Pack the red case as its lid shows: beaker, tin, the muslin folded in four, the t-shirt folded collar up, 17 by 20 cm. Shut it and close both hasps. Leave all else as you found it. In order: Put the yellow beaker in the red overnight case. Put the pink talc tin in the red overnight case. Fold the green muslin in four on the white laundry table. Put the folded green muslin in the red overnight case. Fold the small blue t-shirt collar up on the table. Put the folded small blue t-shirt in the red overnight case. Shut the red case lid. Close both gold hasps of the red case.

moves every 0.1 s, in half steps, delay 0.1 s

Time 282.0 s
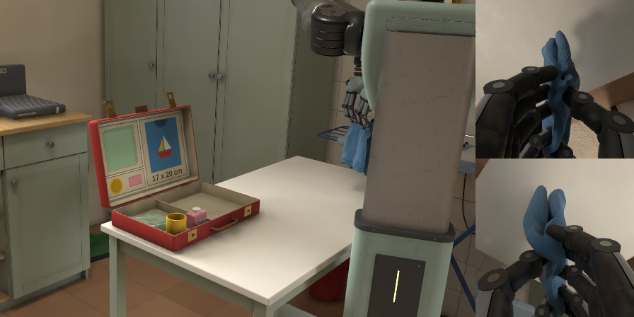C517 R616600703491599509404493474005t500489644i523501646m500512647r477502645e690506677 L611600726495599487596508525007t500515645i523495646m500490647r477495647e553498705

R530492504501476496500 L508494500503474496500
R530494502501476496500 L509494498503474496500
R528496501501474496500 L507496495501474496500
R528496501503474494500 L507496495501474496500t500493497i500502499m500505498r500504498
R526496501503476494500 L505496493503474496500t500492497i500503499m500506498r500505498
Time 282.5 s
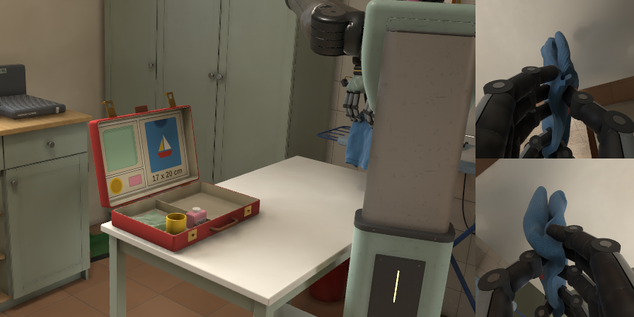C517 R623599705492599508413497451005t500489644i523501646m500512647r477502645e695503675 L613599726502599488588504548007t500515645i523495646m500490647r477495647e549501705

R526494501503476496500 L506494491503474496500t500490496
R526496501501474496500 L506494491503474496500t500489496i500504498m500507497r500506497
R526496501501474496500 L506496491503474496500t500488495i500504498m500508497r500507497
R524496500503476496500 L506496489503474496500t500487495i500505498
R524496500503476496500e514486492 L506496489503474496500
